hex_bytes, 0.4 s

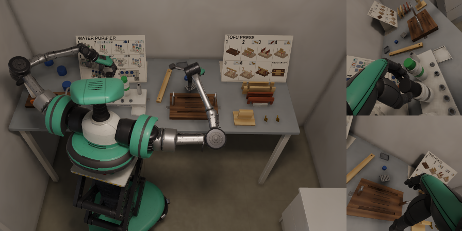R 112 1227 1124, 0 100 0, 28 0 96, 96, tips 15 -12 123, 21 106 124, 4 106 125, -13 107 122, -28 104 102. L -359 1336 1279, 0 100 -3, -97 0 -24, 28, tips 15 -24 124, 24 -67 126, 6 -67 125, -10 -43 56, -22 -42 51. Base. Camera 1533, 1 80 59, 100 -1 0

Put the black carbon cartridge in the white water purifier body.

8008008008008008000008008008008008008008008008008008008008008008007F27FD95B800800800DDE800800800800800800800800800800800800800800800800800800
